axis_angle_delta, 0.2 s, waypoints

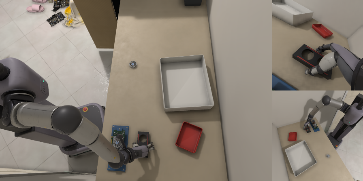R 492 -378 16, 15 39 -91, 94 -35 0, 73, tips 13 -3 104, 20 81 106, 6 83 105, -8 35 50. Base. Camera 520 -501 948, 2 41 -91, 95 -29 -10

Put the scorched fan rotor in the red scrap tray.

position: -0.1 0.0 2.3; rotation: 0.26 0.96 0.09 0.1; gripper: 7.1; thumb: 0.0 0.1 0.0; index: 0.0 -0.2 0.0; middle: -0.1 0.1 0.0; ring: 0.0 -0.1 0.4
base: 0.0 0.0 0.0
